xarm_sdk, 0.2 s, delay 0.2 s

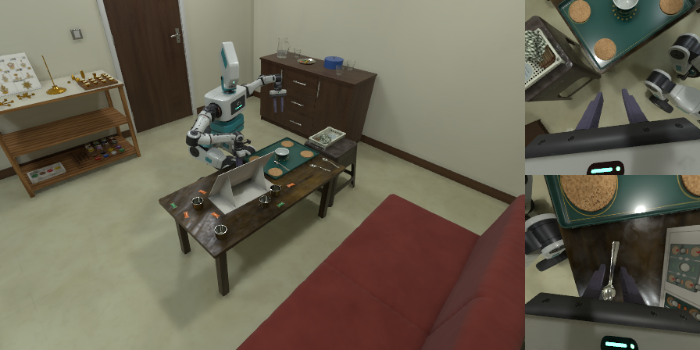R 325 -306 20, 0 0 -100, 81 -58 0, 34. L 335 329 218, 18 -19 -97, -71 -71 0, 45. Base. Camera 1249 -1794 1245, -36 72 -59, 89 46 2
right.set_servo_cartesian([325.5, -306.0, 19.6, -179.9, 0.1, 54.5])
right.set_gripper_position(228)
left.set_servo_cartesian([334.9, 329.2, 218.4, 179.9, -15.2, -45.0])
left.set_gripper_position(297)
base.move(0.0, 0.0, 0.0)

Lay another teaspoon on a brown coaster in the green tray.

right.set_servo_cartesian([325.1, -306.8, 14.3, -180.0, 0.1, 54.5])
right.set_gripper_position(3)
left.set_servo_cartesian([334.9, 329.3, 218.3, 179.9, -15.2, -45.0])
